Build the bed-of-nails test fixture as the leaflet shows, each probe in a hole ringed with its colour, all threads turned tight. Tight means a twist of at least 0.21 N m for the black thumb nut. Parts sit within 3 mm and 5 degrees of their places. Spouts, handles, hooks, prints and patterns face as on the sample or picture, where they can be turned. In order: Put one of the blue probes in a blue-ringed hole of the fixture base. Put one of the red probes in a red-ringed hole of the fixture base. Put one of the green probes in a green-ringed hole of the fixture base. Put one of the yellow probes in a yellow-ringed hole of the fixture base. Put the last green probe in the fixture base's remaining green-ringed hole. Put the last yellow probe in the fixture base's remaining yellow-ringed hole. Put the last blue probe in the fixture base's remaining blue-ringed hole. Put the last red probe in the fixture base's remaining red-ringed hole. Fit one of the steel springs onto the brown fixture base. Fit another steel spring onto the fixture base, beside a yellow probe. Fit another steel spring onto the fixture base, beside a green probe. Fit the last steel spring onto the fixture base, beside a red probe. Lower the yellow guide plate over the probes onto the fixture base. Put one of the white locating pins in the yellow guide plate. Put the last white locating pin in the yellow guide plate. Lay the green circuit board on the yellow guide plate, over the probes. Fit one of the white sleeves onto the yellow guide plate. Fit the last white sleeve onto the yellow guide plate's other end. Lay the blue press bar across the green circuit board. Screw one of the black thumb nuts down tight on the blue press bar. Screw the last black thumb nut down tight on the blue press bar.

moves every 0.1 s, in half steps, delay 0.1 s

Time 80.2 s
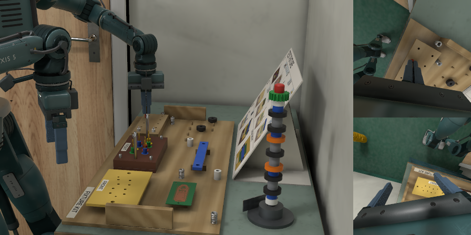C518 R440599492500600500463500593110e387552439 L476626646501600500599499512002e423551696

L499426472e510480502
L498436448
L497456424
L498478410
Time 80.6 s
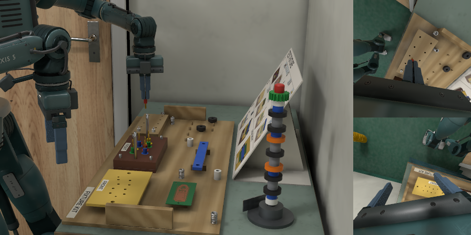C518 R440599492500600500463500593110e387552439 L476613635501600500599499512002e429551694

L498492404
L496500402
L496500402
L496500402
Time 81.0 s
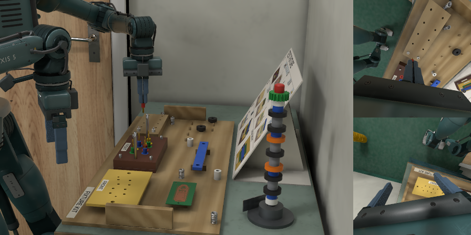C518 R440599492500600500463500593110e387552439 L475611613501600500599499512002e442561681

L496502404500500502500
L494506406
L497512416
L498526438
